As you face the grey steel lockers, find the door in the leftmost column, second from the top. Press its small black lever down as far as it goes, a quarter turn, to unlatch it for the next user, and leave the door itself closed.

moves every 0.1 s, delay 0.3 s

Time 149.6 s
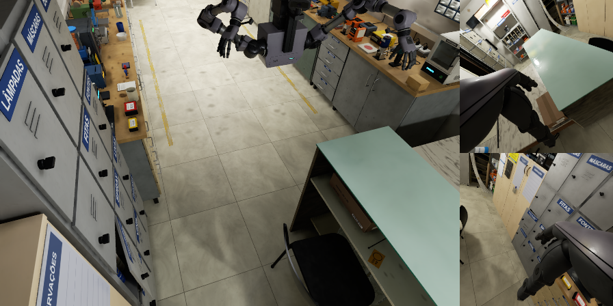C547 R507689615503599485443489418096t515488623i526605624m505606625r484606622l460602603e467675696 L737698601500600500470500595096t515512623i526395624m505394625r484394622l460398603e703656700

hold
B502499500
B506497500
B511494501
B517490501
B522487501
B528484502
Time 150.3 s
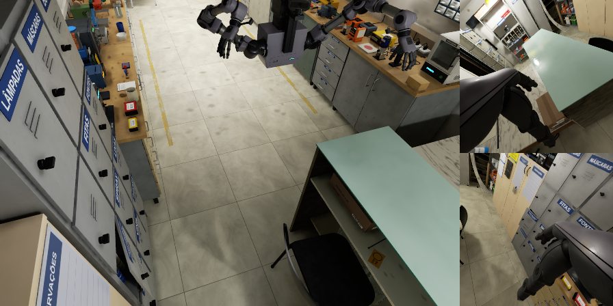C547 R507689614503599485443490418096t515488623i526605624m505606625r484606622l460602603e467675695 L736698600500600500470500595096t515512623i526395624m505394625r484394622l460398603e703656699

B533481502
B539479502
B542477503
B547474503
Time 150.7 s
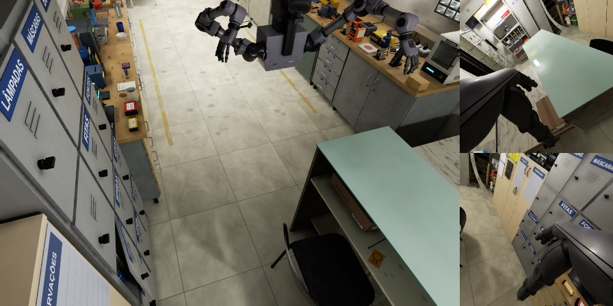C547 R504689601503599485443490418096t515488623i526605624m505606625r484606622l460602603e465675684 L734698589500600500470500595096t515512623i526395624m505394625r484394622l460398603e701656689

B549472503
B553469503
B557468504
B559468504
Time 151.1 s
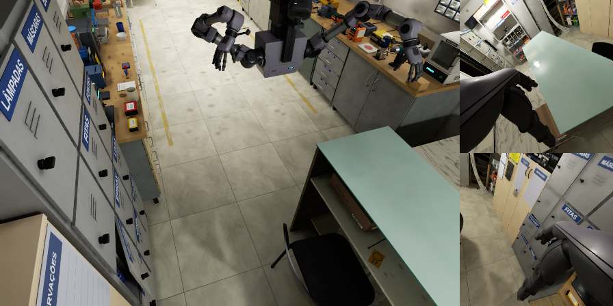C547 R501689579503599485444490418096t515488623i526605624m505606625r484606622l460602603e461675663 L731698569500600500469500595096t515512623i526395624m505394625r484394622l460398603e697656670

B561466504
B562464504
B562465504
B564464504
